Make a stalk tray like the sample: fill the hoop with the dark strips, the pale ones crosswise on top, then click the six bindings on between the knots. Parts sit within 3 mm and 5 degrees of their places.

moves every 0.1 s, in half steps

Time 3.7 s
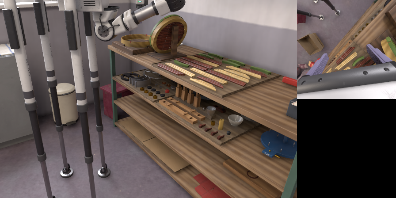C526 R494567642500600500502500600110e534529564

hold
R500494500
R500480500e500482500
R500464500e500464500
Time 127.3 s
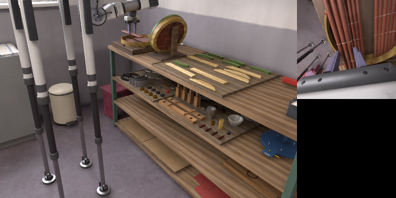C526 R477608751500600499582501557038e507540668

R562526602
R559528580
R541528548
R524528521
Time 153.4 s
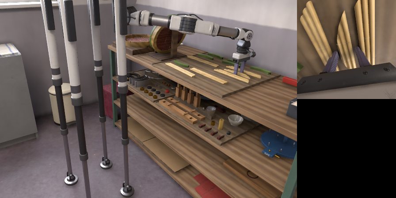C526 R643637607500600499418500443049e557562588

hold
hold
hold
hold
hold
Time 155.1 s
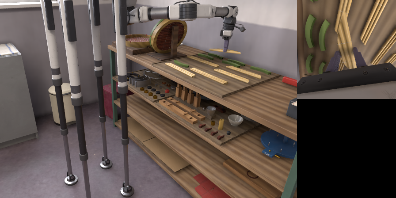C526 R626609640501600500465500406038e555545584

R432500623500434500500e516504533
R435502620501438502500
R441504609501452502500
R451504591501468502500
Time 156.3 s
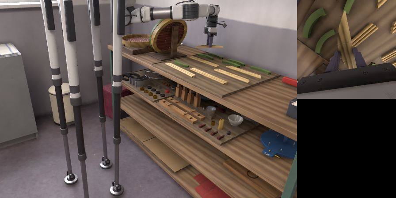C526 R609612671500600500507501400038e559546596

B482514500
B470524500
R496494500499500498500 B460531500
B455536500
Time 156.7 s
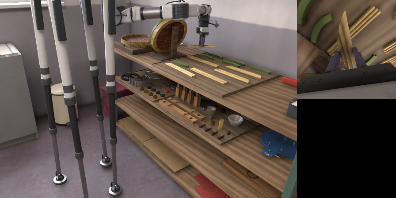C526 R593611671500600500507500400038e546546597

B454536500
B459532500
B468525501
B480516501
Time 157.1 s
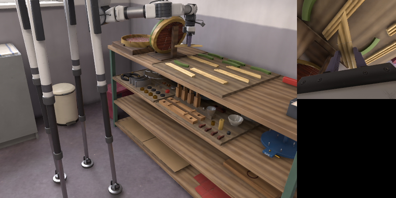C526 R573611672500600500508500400038e525546598

hold
hold
hold
R500502500
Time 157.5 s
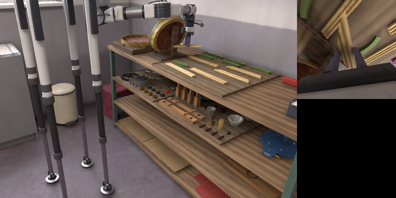C526 R573612672500600500508500400038e523546598

hold
hold
hold
hold
hold
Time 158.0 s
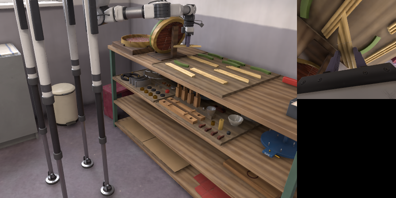C526 R572612672500600500508500400038e523546598

R482494488
R463490474
R433478458
R409470451498498501500
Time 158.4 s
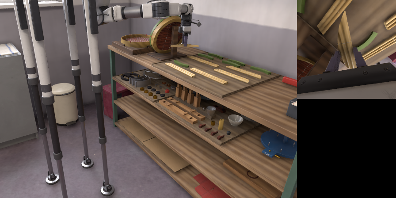C526 R565610668500600500508500400038e520543591

R391462450498496501500
R384460455499494503500
R381454463499494503500
R378452470499492503500
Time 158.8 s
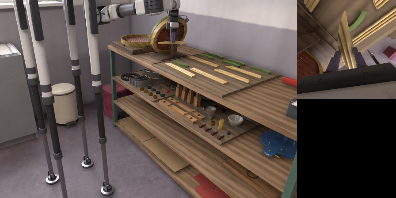C526 R543601659501600500511500401038e510536576

R376450477499490503500e459474452
R377448484499490503500e462474461
R378448492499492503500
R377448501499492503500
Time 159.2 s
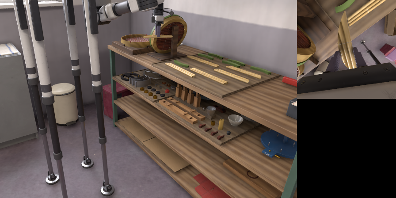C526 R521592656501600500517500401038e502530568

R376448510501490502500
R378448518501490502500
R380452528499490503500e523484534
R381454536499490503500e541490557
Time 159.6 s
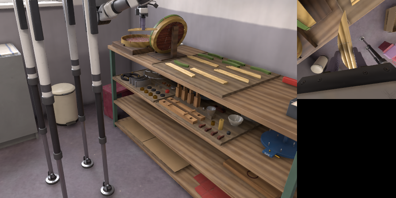C526 R494580659501600500524500403038e501523570

R383460548499490503500e559494586
R385466558501490502500e559480616
R389474572501490502500e565484648
R396482584501490502500e561492676
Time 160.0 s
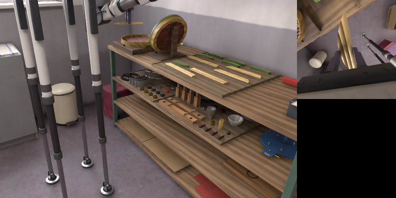C526 R471574671501600500530500405038e513520592

R408492596501490502500e553508697
R418502605501490502500e534524704
R427512612501490502500e512524692
R438522618501490502500e488510665
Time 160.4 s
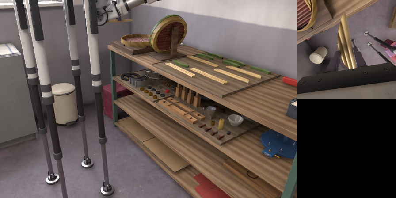C526 R454574691500600499537499407038e520522631

R453530623503490501500e475502638
R465536625503492501500e468506621
R476542627503492501500e468518611
R487548626502490499500
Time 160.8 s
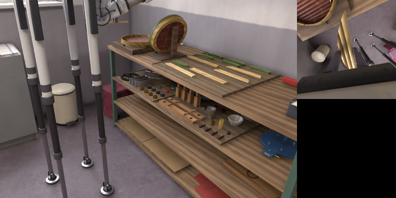C526 R447581715500600499542499409038e514524657

R498550626502490499500
R506552625503490501500
R515552626503490501500
R523552625503490501500
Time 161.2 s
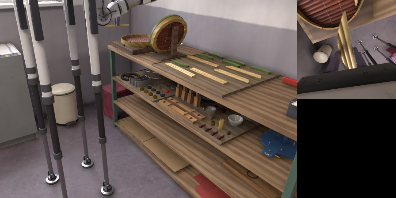C526 R447590737500600499548499412038e507531674

R531552623504492498500
R537552621504492498500
R544552618502492499500
R552550615503492501500
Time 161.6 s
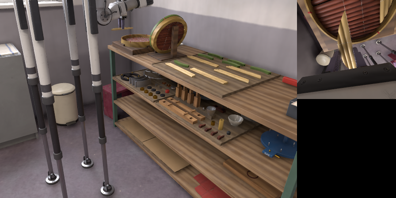C526 R455602764500600499554499416038e499539686

R560548614503494501500
R564544608504496498500
R563538591
R556532574
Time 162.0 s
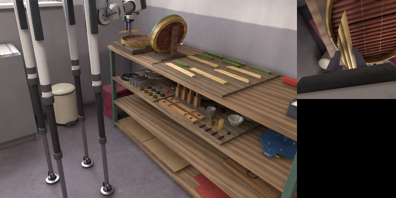C526 R465610782500600499557500418038e488547697

R541530546
R520528522
R509518505
R503506501
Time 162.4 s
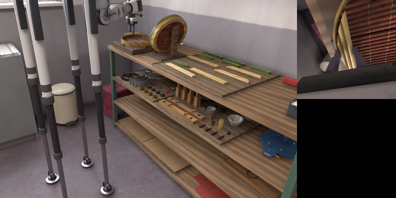C526 R472616790500600500557500418038e483551701

hold
hold
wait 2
R501500502
hold
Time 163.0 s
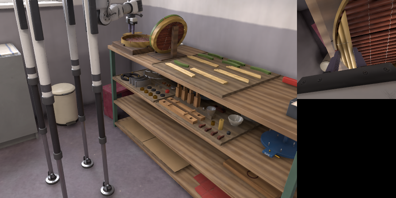C526 R472616790500600500557500417038e483551701

hold
hold
R506502498500498500500
R509502496
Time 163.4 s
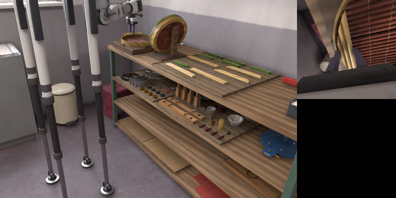C526 R473616790500600500557500418038e483551701

R507504497
R502504499
R500512500
R500520500
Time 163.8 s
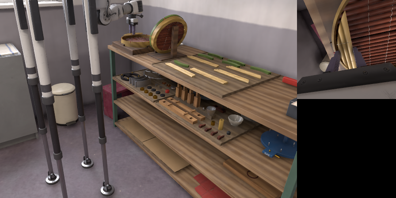C526 R474617790500600500557500418038e484552701

R502530499
R502534499
R500528500
R500518500
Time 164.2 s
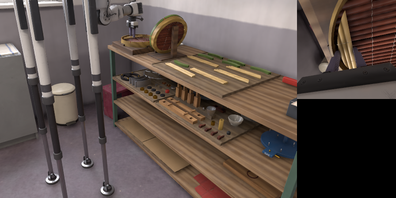C526 R474624790500600500557500418038e484555701

hold
hold
hold
R500500500500500500510
R498500501500500500504
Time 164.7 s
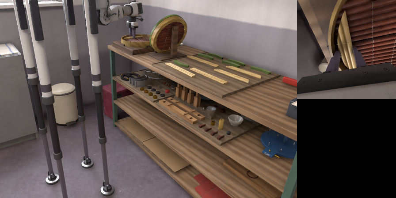C526 R474625790500600500557500418038e484556701

hold
hold
hold
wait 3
R500488500
